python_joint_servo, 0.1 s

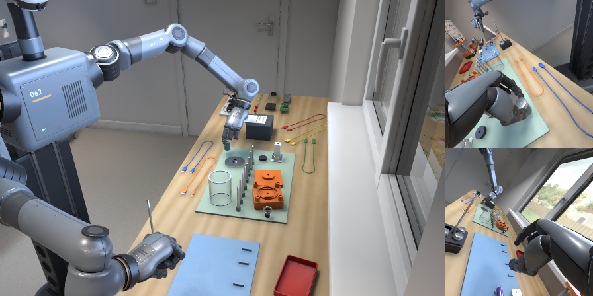R joints 64 35 -29 32 118 -86 -86, 693 -183 178, 4 49 -87, 8 86 50, 18, tips 17 23 123, 26 70 125, 6 44 75, -13 40 67. L joints 65 94 -119 68 -16 72 61, 389 516 78, -22 -4 -97, -29 96 3, 10, tips 17 -28 123, 25 -65 125, 6 -44 67, -13 -41 60. Torso joints 676. Base. Camera 1133 -595 797, -50 71 -49, 83 56 -3
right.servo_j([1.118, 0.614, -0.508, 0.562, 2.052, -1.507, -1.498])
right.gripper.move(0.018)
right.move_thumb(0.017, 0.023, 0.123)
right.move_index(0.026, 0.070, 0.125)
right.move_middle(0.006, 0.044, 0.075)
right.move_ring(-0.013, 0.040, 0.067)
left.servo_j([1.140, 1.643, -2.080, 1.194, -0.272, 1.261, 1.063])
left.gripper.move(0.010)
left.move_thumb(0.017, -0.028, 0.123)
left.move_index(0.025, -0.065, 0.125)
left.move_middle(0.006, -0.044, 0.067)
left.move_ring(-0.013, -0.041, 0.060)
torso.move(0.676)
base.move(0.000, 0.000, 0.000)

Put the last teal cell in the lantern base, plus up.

right.servo_j([1.114, 0.617, -0.509, 0.571, 2.053, -1.505, -1.495])
right.move_middle(0.006, 0.044, 0.076)
left.servo_j([1.212, 1.591, -2.052, 1.249, -0.442, 1.328, 1.010])
left.gripper.move(0.000)
left.move_thumb(0.018, -0.036, 0.121)
left.move_index(0.024, -0.058, 0.123)
left.move_middle(0.006, -0.044, 0.065)
left.move_ring(-0.013, -0.042, 0.058)
